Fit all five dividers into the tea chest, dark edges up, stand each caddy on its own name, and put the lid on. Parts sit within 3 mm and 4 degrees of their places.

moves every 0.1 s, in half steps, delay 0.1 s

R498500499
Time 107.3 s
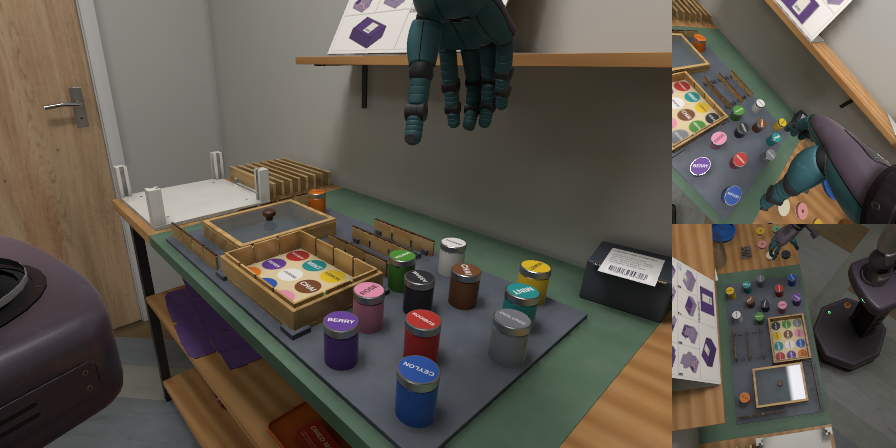C522 R526516356500600500558500582096t515488623i521606624m504606625r487607622l472604602e435428314

hold
Ri501500500r500489501l500498501
Ri502500500m501500500r500458494l502476507
Ri502500500m502500500r502437467l506446496
R501498498m502500500r503450448l507439468
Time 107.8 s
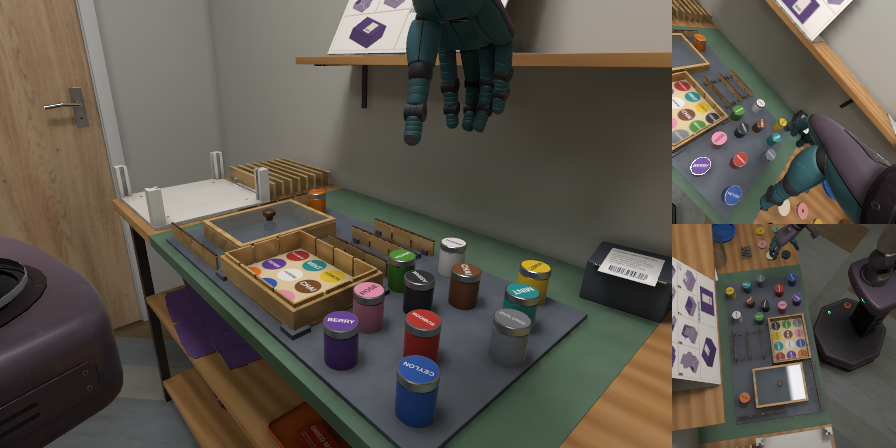C522 R526516356500600500557500582096t515488623i523605624m504606625r487577620l473589608e435428314

Rr502477457l505462455
Rl501489465
Rl500500486
Rr500500498l500501494
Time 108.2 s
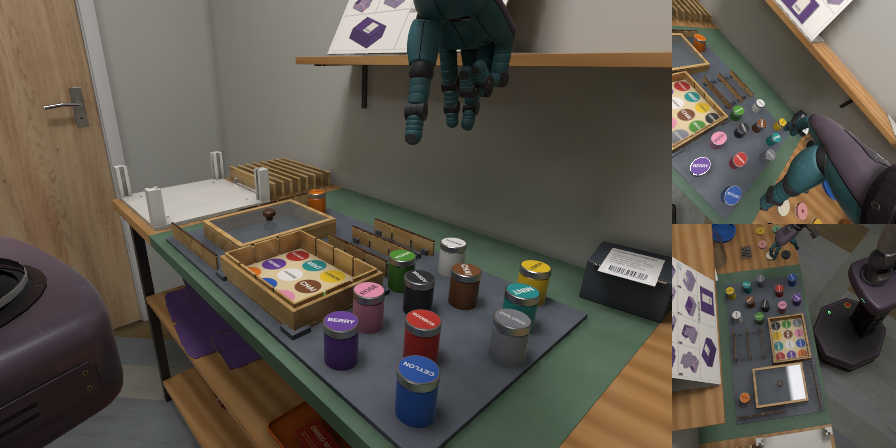C522 R526516356500600500558500582096t515488623i523606624m506606625r490539571l478538564e435428314

Rr500500498 B501504497
Rr500500498 B504514489
Rr500500498 B509528477
B514542466
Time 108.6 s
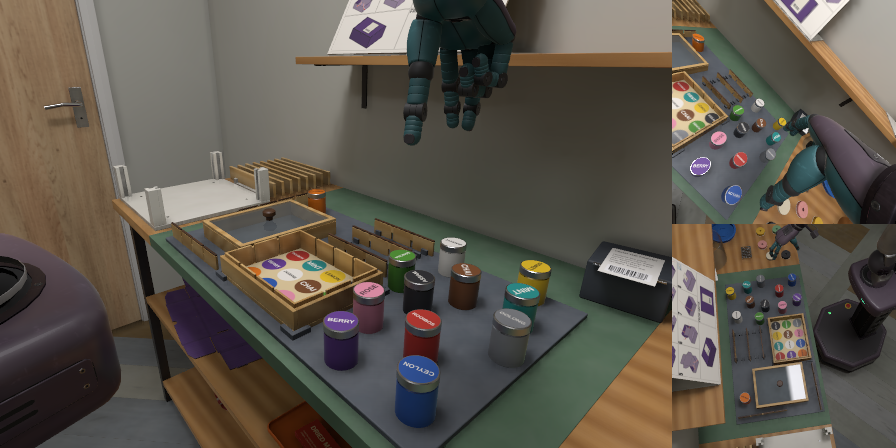C522 R526516356500600500559500581096t515488623i523606624m506606625r490539568l478539560e434428316

Rr500500498 B517552458
Rr500501499 B519558454
Rr500501499 B520559452
B520557454
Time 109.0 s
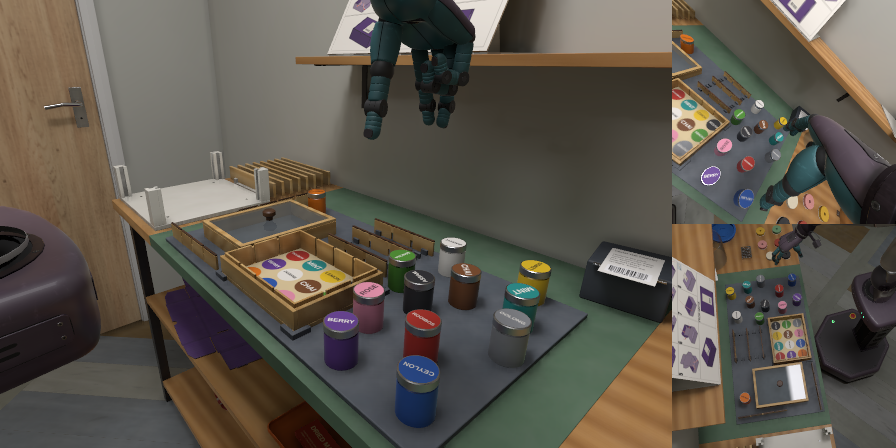C522 R518516362500600500568500573096t515488623i523606624m506606625r490540567l478539560e424428331

B517550459
B513540467
B509528477
B504514488
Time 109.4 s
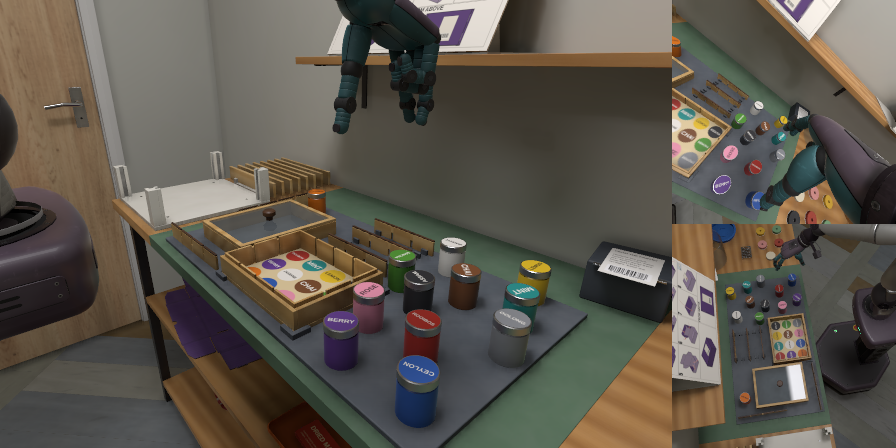C522 R513516369500600500576500565096t515488623i523606624m506606625r490540566l478539560e415428349

hold
hold
hold
hold
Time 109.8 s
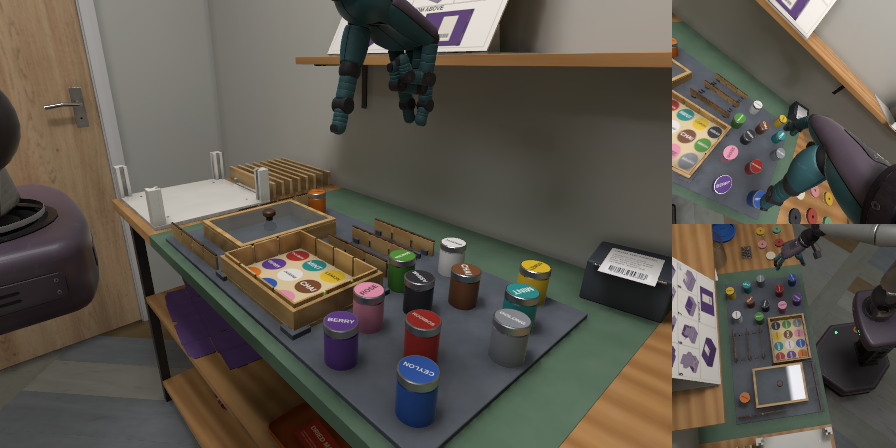C522 R513516368500600500577500564096t515488623i523606624m506606625r490540566l478539560e414428352

hold
hold
hold
R490500513t500503501i500496501m500496500
R481502531t500512501i500485501m500488500
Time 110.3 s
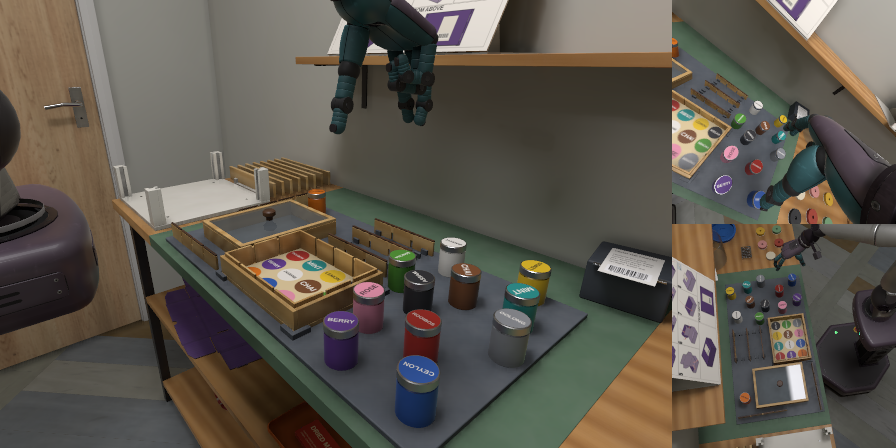C522 R512516368500600500577500564096t515488623i523606624m506606625r490540566l478539560e413428352

R465504556m500488500
R457510574t500512500i501489500m500488500
R445520593t500511500i501489500m500488500
R439532603t500513500i500488500m500488500
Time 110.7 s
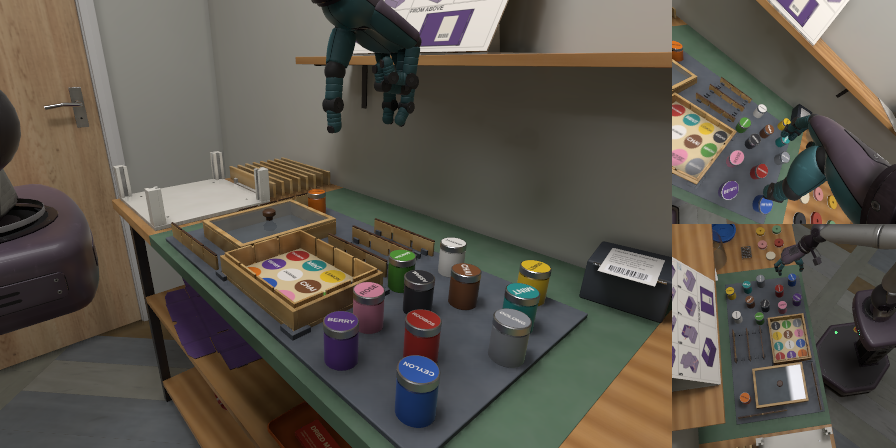C522 R508517375500600500577500564077t515500624i523590625m506593625r490540566l478539560e410427351

R437546607t500513500i500489500m500488500
R438560605t500511500i500488500m500488500
R442574598t500510500i500488500m500488500
R447582590t500509500i500487500m500488500
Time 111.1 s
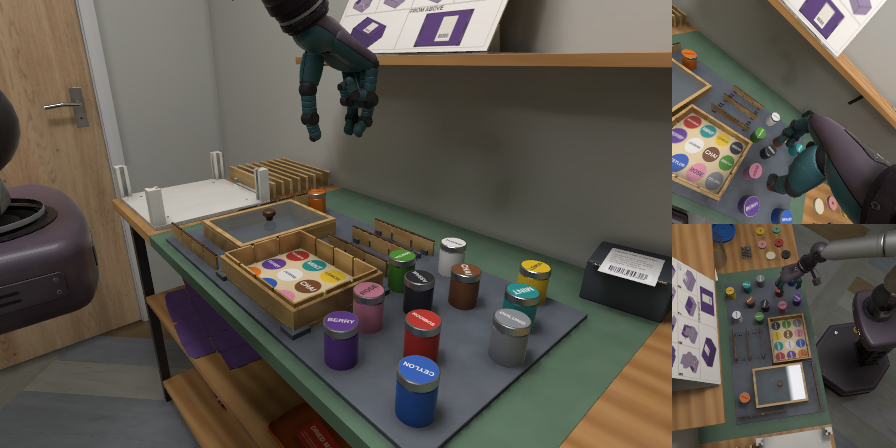C522 R499523392500600500577500564047t515515624i524576626m506578625r490540566l478539560e407427350

R456582576t500510500m500488500
R463576560t500510500i500494500m500495500
R474562543t500509500i500496500m500494500
R480544528t500504499i499495499m500496499r500500499l501500499
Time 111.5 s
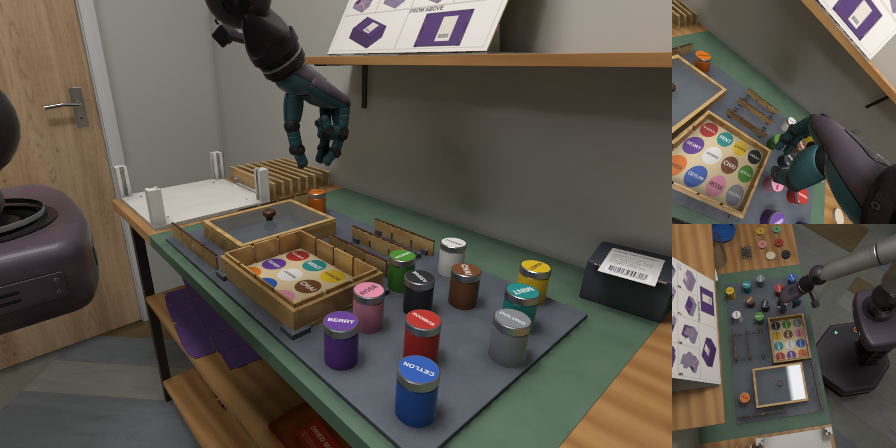C522 R491536405500600500577500564022t515527625i524563626m506564626r490540566l478539560e413428354

R489526514t501515495i498490497m500489496r500500497l501500497
R494512506t500505499i500497499m500497499r500500499l500500499
Rt501512496i500495498m500495498r500500498l500500498
Rt499494502i501505501m500505502r500500502l500500502
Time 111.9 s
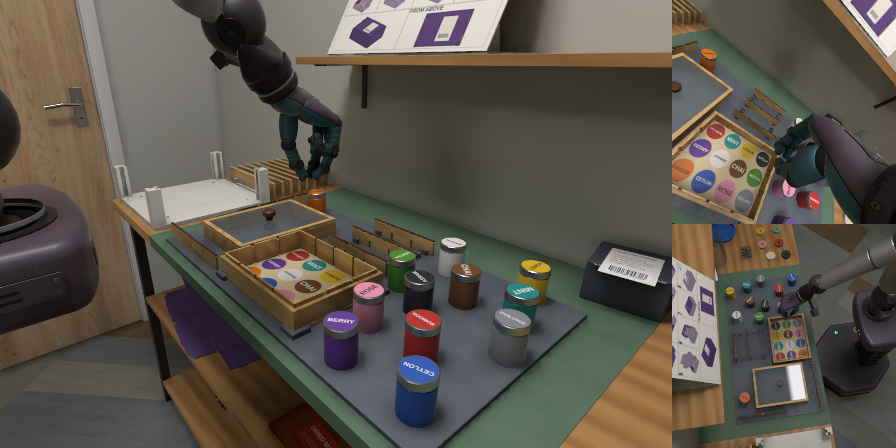C522 R489542409500600500577500564001t516539622i523555624m506556623r490540564l479539558e417428356

hold
Rt499492503m500504502
Ri500502501
hold
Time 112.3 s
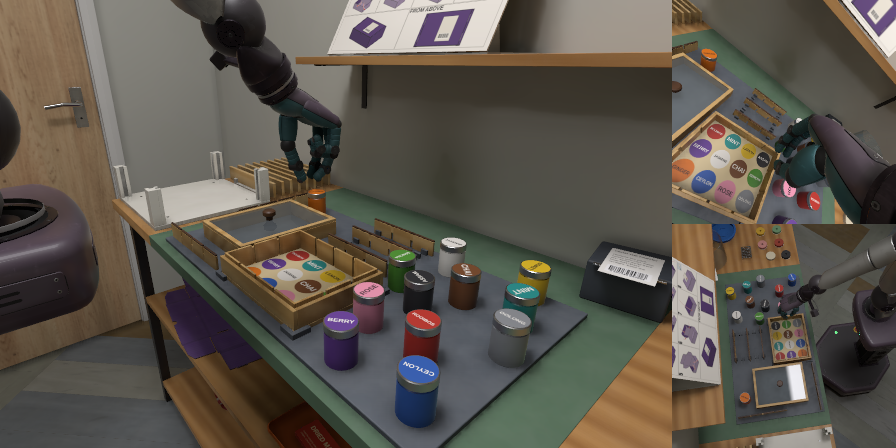C522 R489542409500600500577500564011t515534624i524559625m506560625r490540566l479539560e417428356

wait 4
R499498497
hold
hold
R499502497
R499514497e500514500
R499530497e500532500
R499550497e504548500
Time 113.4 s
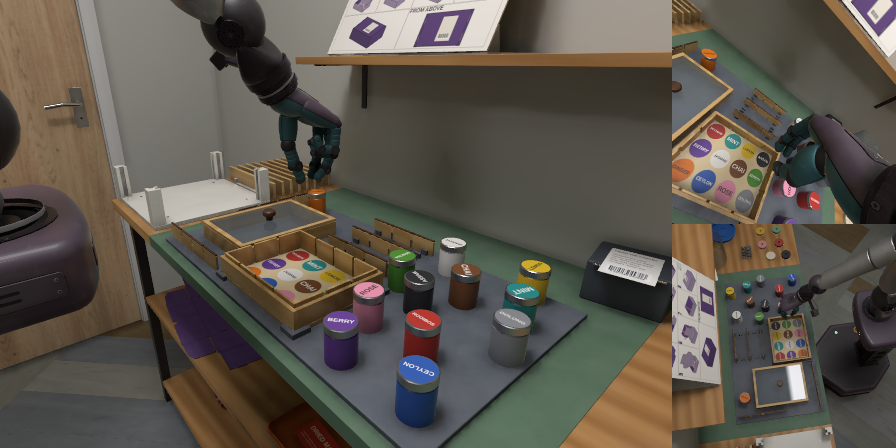C522 R489543409500600500577500564012t515533624i523560625m506560625r490540566l479539560e417428356

R499562497e509556501
R501566498e511558502
R498564499e506558501
R498556499e500558500
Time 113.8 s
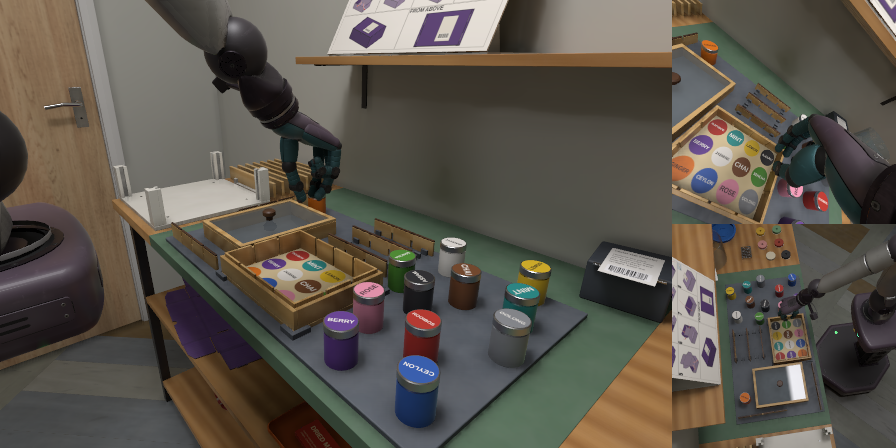C522 R489552409500600500577500564012t515533624i523560625m506560625r490540566l479539560e418436356

R498556499e500556500
R499554497e500556500
R501554498e500556500
R501544498e489556498
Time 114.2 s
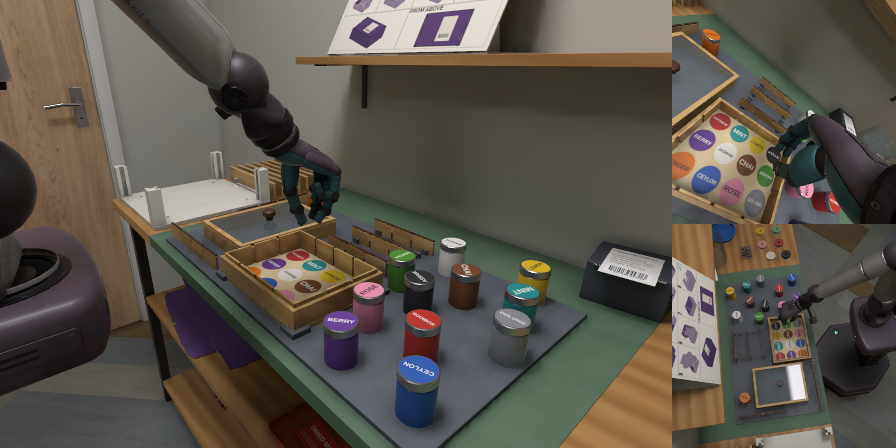C522 R489561409500600500577500564012t515533624i523560625m506560625r490540566l479539560e418446356

R499530497e486544496
hold
R498504499
hold
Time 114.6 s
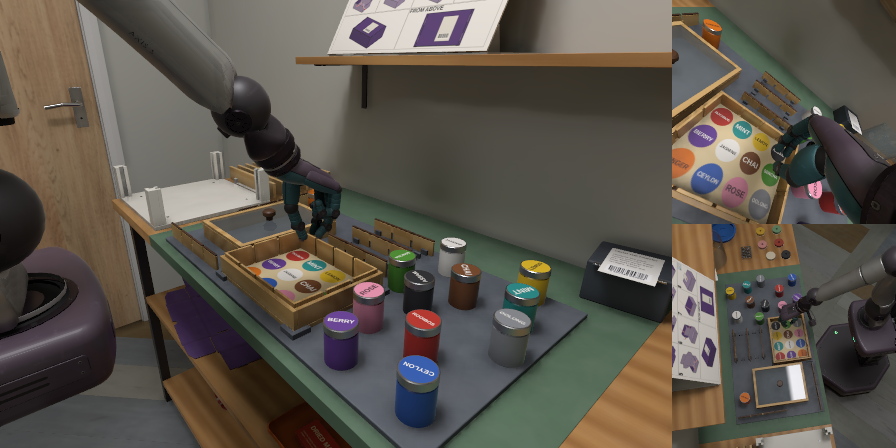C522 R489567409500600500577500564012t515533624i523560625m506560625r490540566l479539560e417453356

hold
hold
R483490508
R464482520
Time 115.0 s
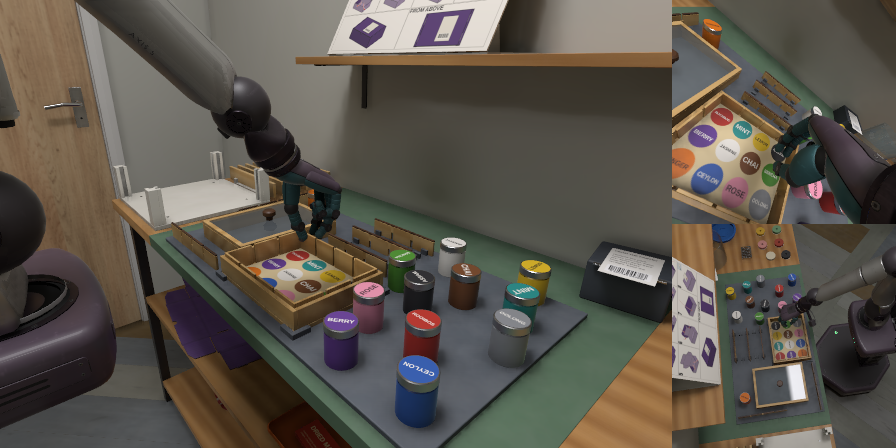C522 R489567409500600500577500564012t515533624i523560625m506560625r490540566l479539560e417453356

R443480535
R428486545
R419492551
R414494555
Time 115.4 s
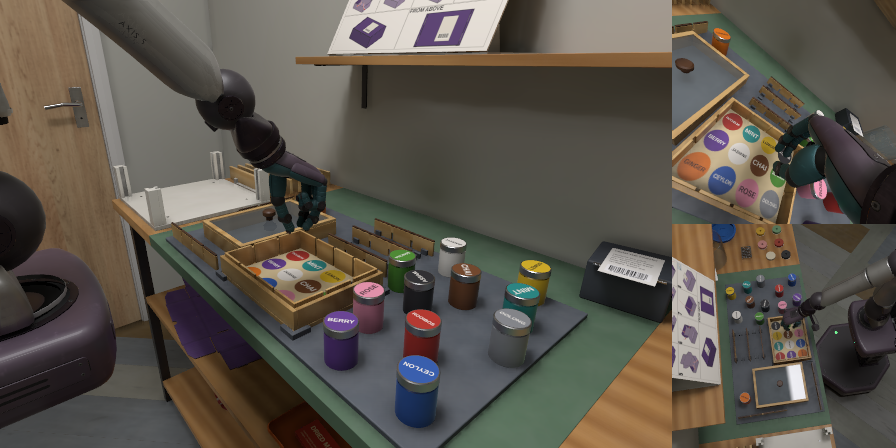C522 R482565414500600500577500564012t515533624i523560625m506560625r490540566l479539560e411453355

R412496559
R412498559
R398500566500500500500
R379500578
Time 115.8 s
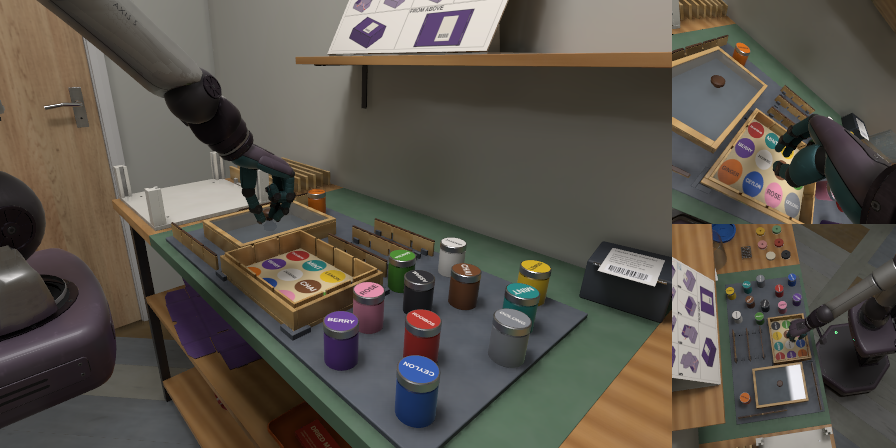C522 R468564423500600500577500564012t515533624i523560625m506560625r490540566l479539560e408453353

R363498589500498500500
R356498597
R353508597
R354522596
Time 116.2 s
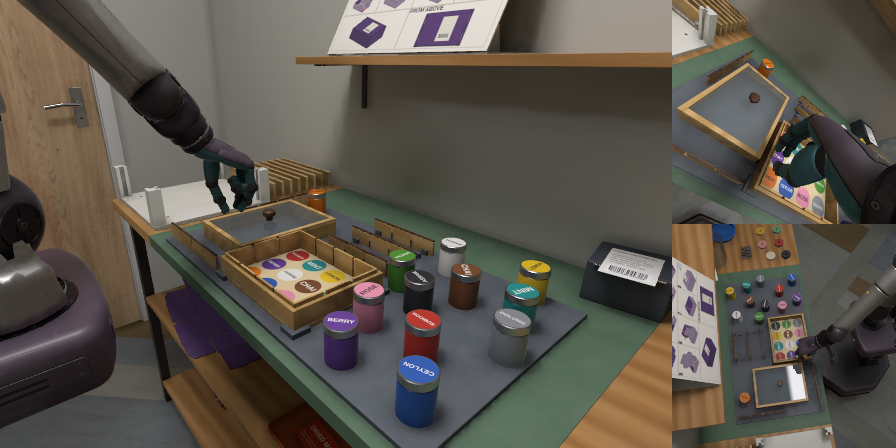C522 R448564436500600499576500565012t515533624i523560625m506560625r490540566l479539560e408453355

R372550581
R402580564502498501500
R438592539
R467584520
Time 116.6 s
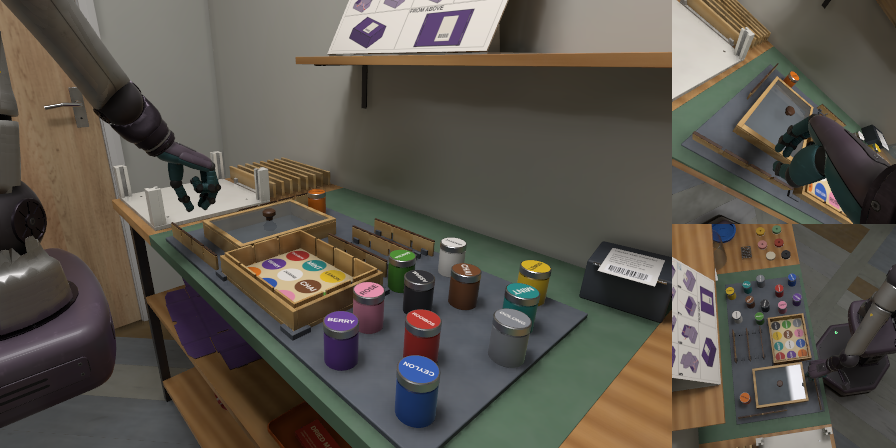C522 R427570450500600499576500565012t515533624i523560625m506560625r490540566l479539560e406455369

R487558506502500501500
hold
R499512497
hold
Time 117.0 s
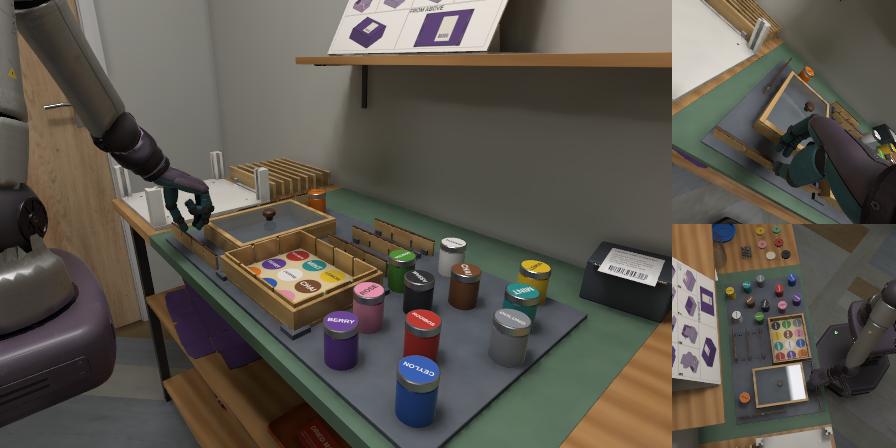C522 R423582453500600499576500565012t515533624i523560625m506560625r490540566l479539560e403458381

hold
hold
hold
R499516494
R498532492e479512527
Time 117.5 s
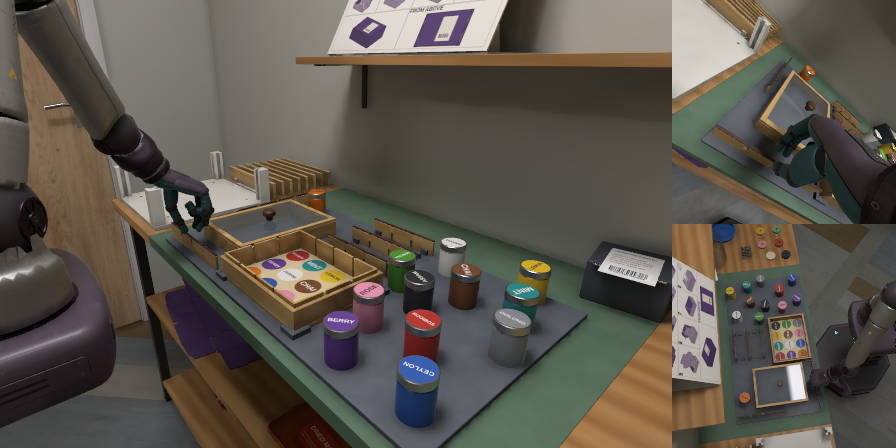C522 R423582453500600500576500565012t515533624i523560625m506560625r490540566l479539560e403458382

R498544492e474518538
R497542493e476518539
R498528496
hold
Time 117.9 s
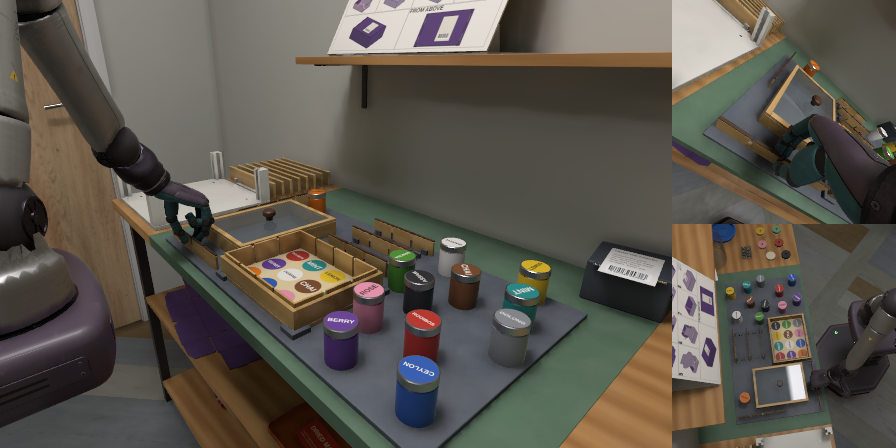C522 R422589452500600500576500565012t515533624i523560625m506560625r490540566l479539560e400461386

R501504498
hold
hold
Rt501506500i498495500m498496500
hold
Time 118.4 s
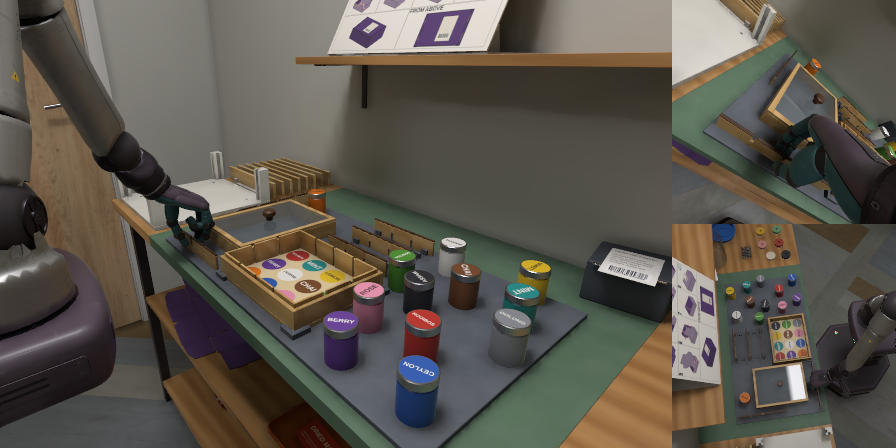C522 R422590452500600500576500565012t515533624i523560625m506560625r490540566l479539560e399462388

hold
Rt500502500i499499500
Rt500503500i499499500m500499500
Rt500504499i499498499
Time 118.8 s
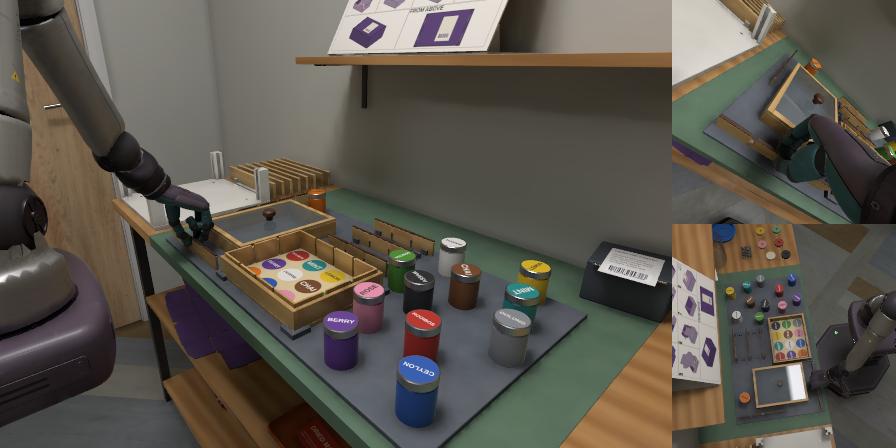C522 R422590452500600500576500565004t515538625i521556626m504557625r490540566l479539560e399462388

Rt499505499i499497499m500498500
hold
Rt499505498i500496498m500497498
Rm500496498
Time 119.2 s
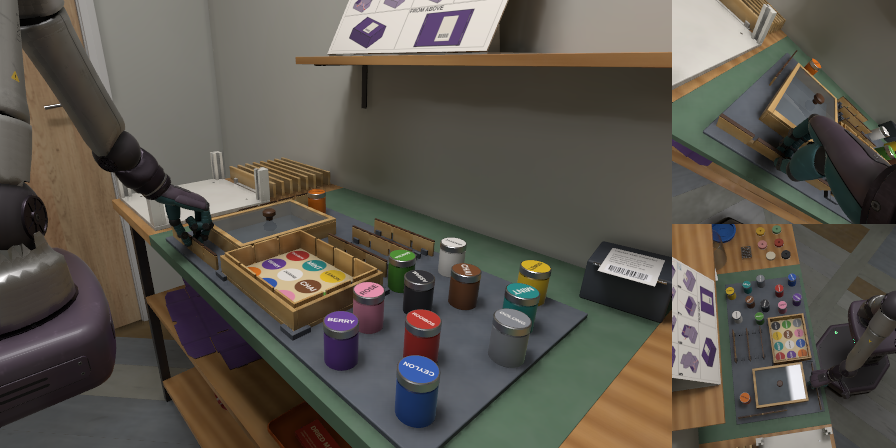C522 R422590452500600500576500565002t515539625i520556626m504556626r490540566l479539560e399462388

hold
hold
R499482497
R499464497
R501440498
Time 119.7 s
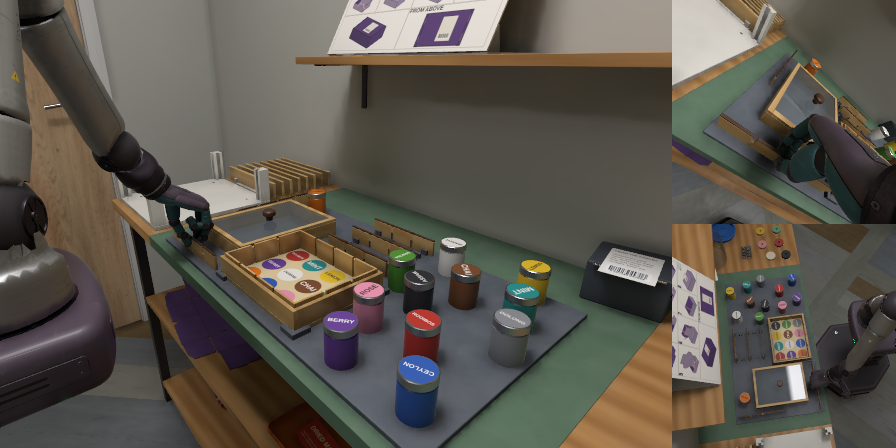C522 R422590452500600500576500565002t514539624i521555625m504555625r490540566l479539560e399461388

R501426498
R501426498
R499438497
R499460497502500501500
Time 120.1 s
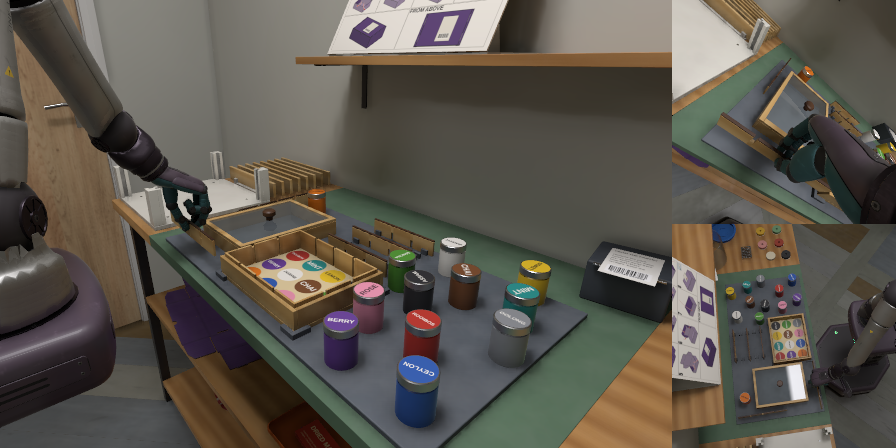C522 R422579452500600500576500565002t514539624i521555625m504555625r490540566l479539560e403457379

hold
hold
R501496498
hold
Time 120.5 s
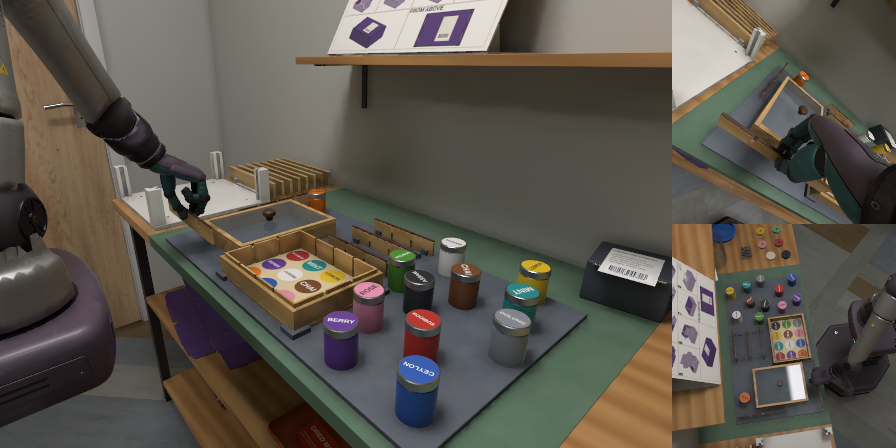C522 R422575452500600500576500565002t514539624i521555625m504555625r490540566l479539560e404456374

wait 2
R512484491
R531470484498500499500
R568464466
R602470453497500498500
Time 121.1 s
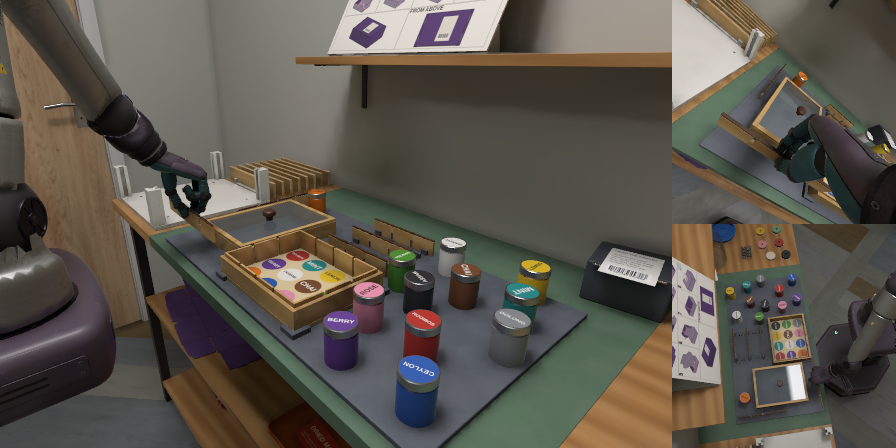C522 R424573452500600500576500565002t514539624i521555625m504555625r490540566l479539560e405455372

R634482439497500498500
R650490432497500498500
R658494426495500497500
R661496425
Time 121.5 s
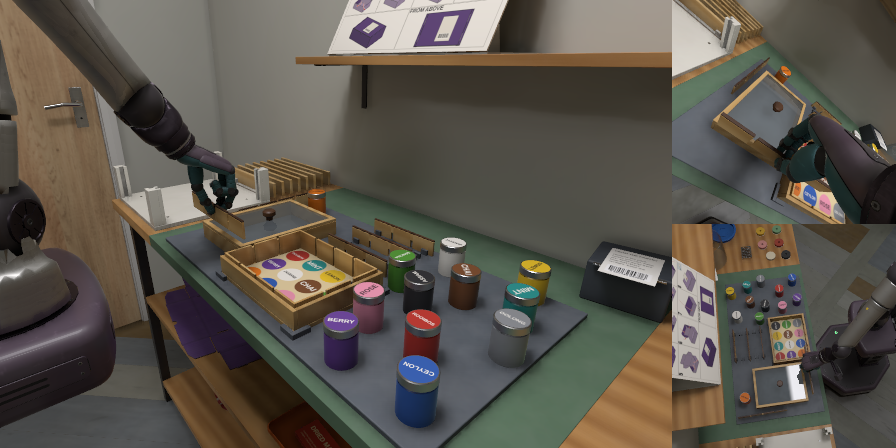C522 R442569444501600498576501565002t514539624i521555625m504555625r490540566l479539560e408454364

R662498424496500495500
R661500425
R652508429498500496500
R635518437
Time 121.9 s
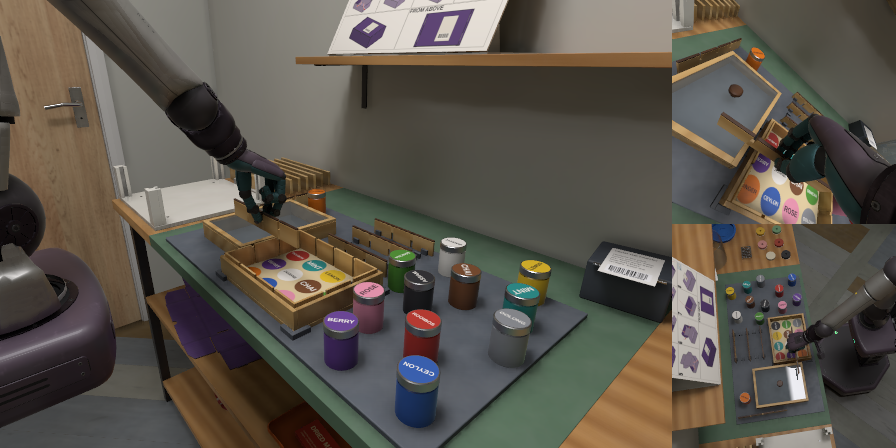C522 R468569432502600496576501565002t514539624i521555625m504555625r490540566l479539560e412454364

R600530451
R565534467
R532526482
hold
